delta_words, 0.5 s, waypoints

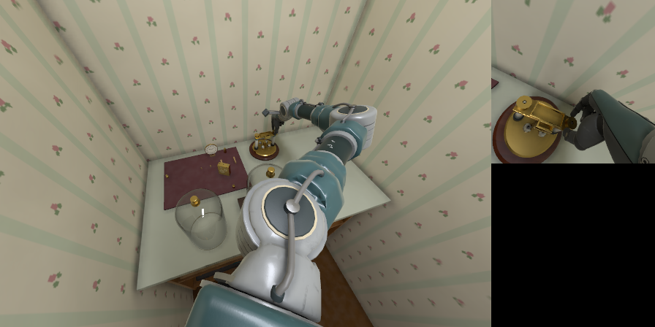R 157 562 726, -1 100 -1, -14 1 99, 14, tips 16 28 124, 15 68 125, 7 45 69, -10 41 63, -21 40 56. Base. Head -73 49. Camera 698, 0 75 66, 100 0 0

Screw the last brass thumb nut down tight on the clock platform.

R right 0 close 14t489514500i512486499m500500499r500500500l500500499 B500500500
